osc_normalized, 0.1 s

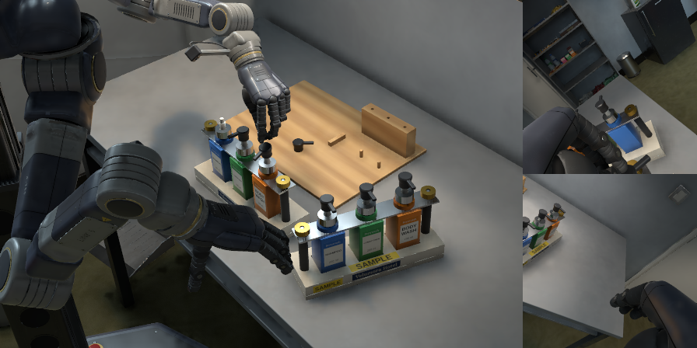R 271 -521 384, 0 0 -100, 98 20 0, 96, tips 15 -12 123, 21 106 124, 4 106 125, -13 107 122, -28 104 102. L 399 -17 221, 1 -26 -96, -31 92 -25, 0, tips 15 -46 123, 25 -49 125, 5 -49 124, -10 -40 64, -21 -39 57. Base. Camera 212 -1287 1160, 10 77 -63, 98 -19 -7

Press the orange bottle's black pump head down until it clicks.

[0.000, 0.000, 0.000, 0.000, 0.000, 0.000, -1.00, 0.000, 0.000, 0.000, 0.000, 0.000, 0.000, 0.000, 0.000, 0.000, 0.000, 0.000, 0.000, 0.000, 0.000, 0.000, 0.003, 0.000, -0.019, 0.000, 0.000, 0.000, 1.00, -0.007, 0.051, 0.032, 0.009, -0.028, 0.016, 0.004, -0.030, 0.016, 0.000, 0.000, -0.011, 0.000, 0.000, 0.000, 0.000, 0.000, 0.000]
